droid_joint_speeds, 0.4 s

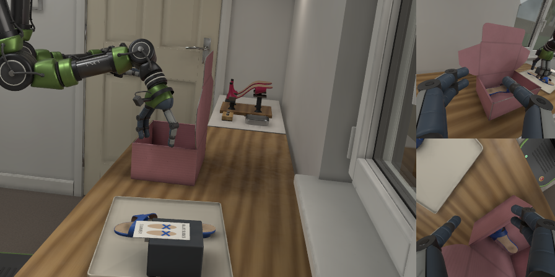R joints -6 10 97 -28 -78 -135, 578 -222 158, 2 1 -100, -76 65 -1, 89, tips 0 -53 145, 12 52 147, -12 53 147. L joints 33 -11 105 87 -104 6, 495 212 269, 86 -51 -9, -51 -86 0, 59, tips 0 39 145, 12 -38 146, -12 -38 146. Torso joints 690. Base. Camera 657 -1600 555, 5 96 -27, 100 -2 9

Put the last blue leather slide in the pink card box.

[0.52, 0.20, -0.38, -0.13, -0.01, 0.34, 0.29, 0.000, 0.000, 0.000, 0.000, 0.000, 0.000, 0.000, 0.000, 0.000, 0.00, 0.00, 0.00, 0.00, 0.00, 0.00, 0.53, 0.000, 0.000, 0.000, 0.000, 0.000, 0.000, 0.000, 0.000, 0.000, 0.000, 0.000, 0.000, 0.000]
